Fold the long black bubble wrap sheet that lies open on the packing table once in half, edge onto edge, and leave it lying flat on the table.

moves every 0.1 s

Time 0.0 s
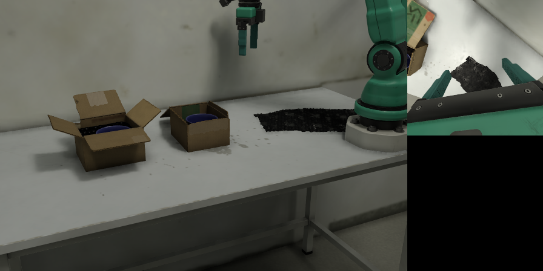C521 R533565597500600500535500594110

R500500500500500500460
R504503491500507500460
R509507478500519500460
R514512466500529500463
R516516460500533500500
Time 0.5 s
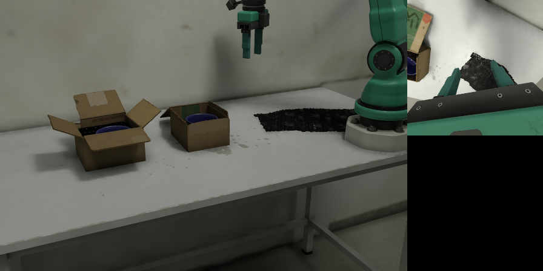C521 R536567589500600500556500583065

R517520460500534500500
R516523461500534500500
R515527464500534500500
R514532467500534499500
R512536472500534499500
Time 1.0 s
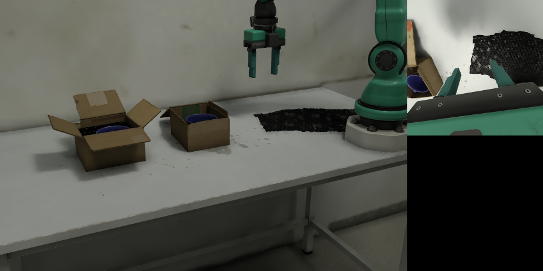C521 R543579572500600500590500543065

R509539478500534500500
R506531486500527500500
R503518493500516500500
hold
hold
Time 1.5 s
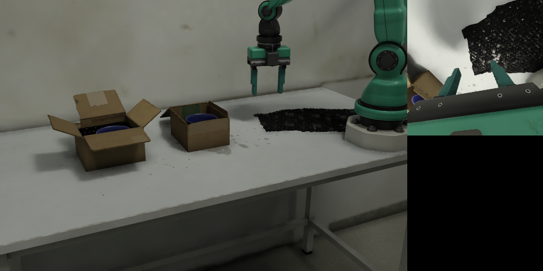C521 R545589567500600500599500515065

hold
R506517501500501500485
R512533501500502500500
R513543501500503500500
R509542500500503500500
R505535500
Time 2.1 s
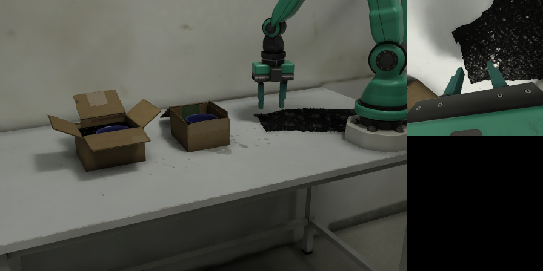C521 R548602568500600500599500512050

R503528500
R501520500
R500514500
R500508500
hold
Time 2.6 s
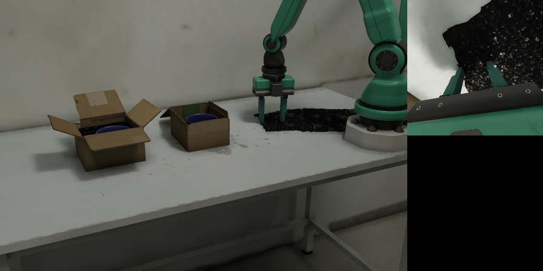C521 R549611568500600500599500511050

hold
hold
R487503500500498500500
R475503499500497500500
R465503499500496500500
R463503499500495500500
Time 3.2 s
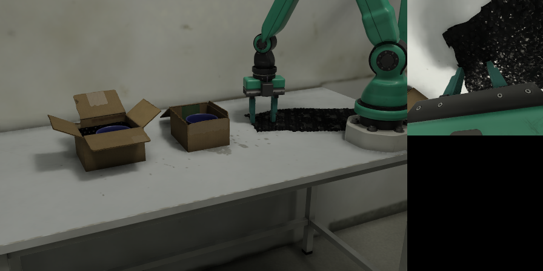C521 R541611568500600500599500515050

R462503499500495500500
R462503499500495500500
R462503499500495500500
R465503499500495500490
R478503499
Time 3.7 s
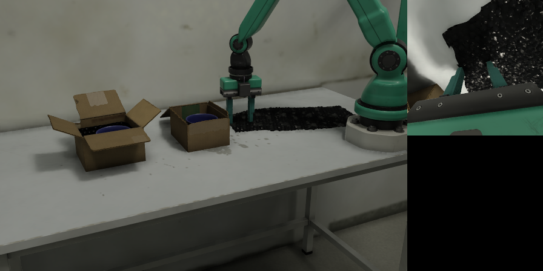C521 R525611568500600500598500522041

R492503500500498500490
R502503501500499501490
R506503502500499501490
R508503502500500500490
R509503502500500499490
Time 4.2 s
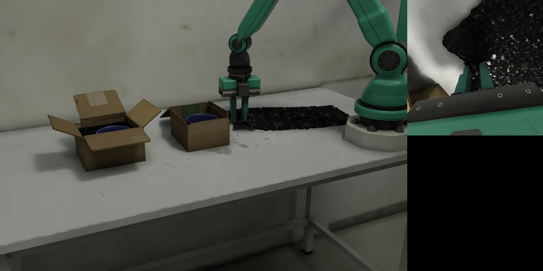C521 R525611568499600500597500523020

R508503501500500499490
R509503501500500500490
R507503501500500500494
R506503501500500499494
hold
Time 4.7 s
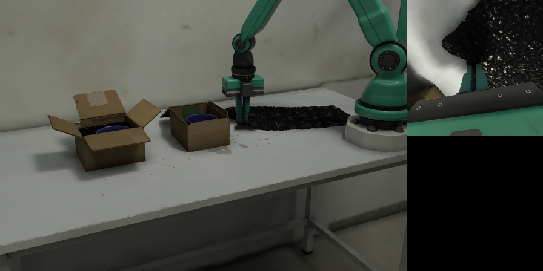C521 R527611569499600500597501523007

hold
hold
R503488500
R505473500
R509457502
R515450504
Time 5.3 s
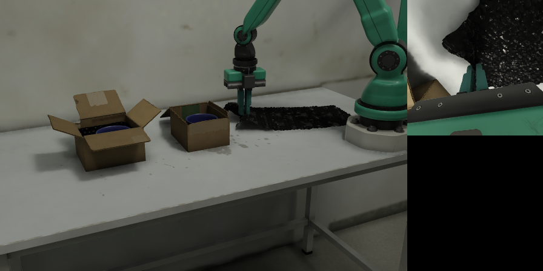C521 R529603569500600500597500523007

R524449506
R532452508
R541460510
R547467512500501500500
R552477513
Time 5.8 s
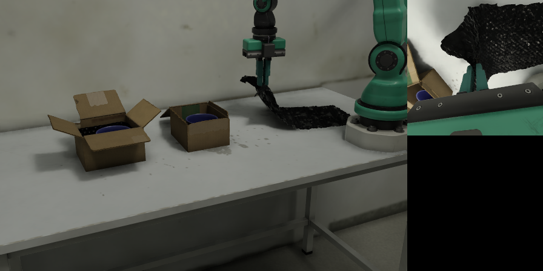C521 R544583573500600500597500523007

R555484513
R555492513
R550497512
R534500508
hold
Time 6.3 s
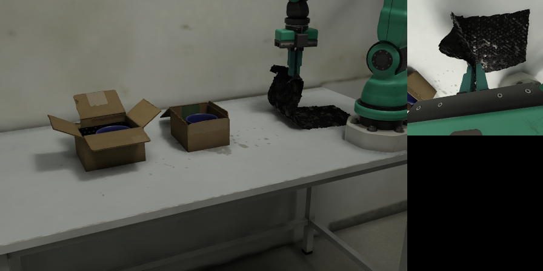C521 R565579578500600500597500522007

hold
hold
hold
R519505505
R538512510
R552521512500499500500
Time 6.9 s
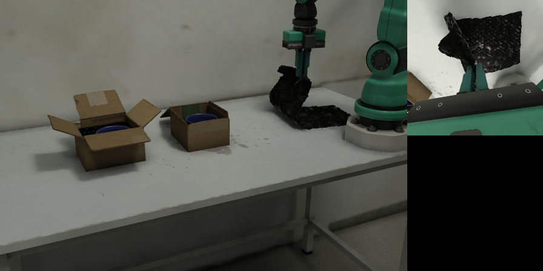C521 R573580580500600500597500522007

R554528512499499500500
R552535512496499498500
R548539511492499497500
R540539509491499497500
R531536506492500498500
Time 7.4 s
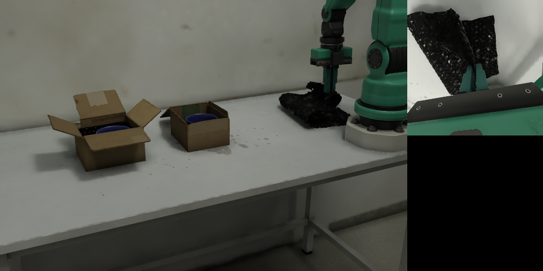C521 R594594584502600494597499524007

R522531504494500499500
R515525503496500500500
R507516502
hold
R499502500
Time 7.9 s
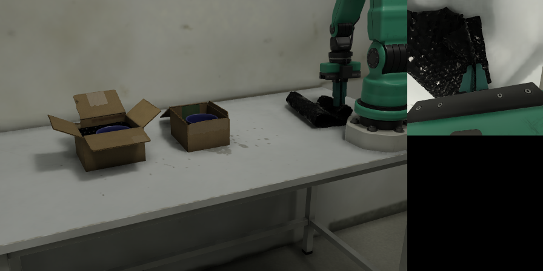C521 R603605586503599487597500524007

hold
hold
R500499500500500500523
R501498500500500500540
R501496500500500500540
R501494500501500500536
